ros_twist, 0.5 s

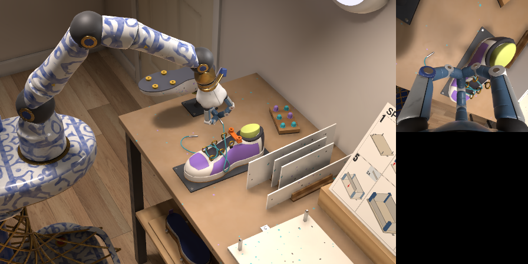R 575 -172 134, 28 5 -96, 12 -99 -2, 0, tips 0 -6 131, 8 3 132, -8 3 132. Base. Camera -128 -1460 1313, 34 69 -65, 90 -43 2

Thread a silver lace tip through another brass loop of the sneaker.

twist: {linear: {x: 0.061, y: 0.151, z: 0.102}, angular: {x: 0.71, y: 0.39, z: -0.54}}
gripper: {position: 0.000}
thumb: {thumb_x: 0.000, thumb_y: 0.000, thumb_z: 0.000}
index: {index_x: 0.000, index_y: 0.000, index_z: 0.000}
middle: {middle_x: 0.002, middle_y: 0.004, middle_z: 0.002}
cmd_vel: {linear: {x: 0.000, y: 0.000}, angular: {z: 0.000}}
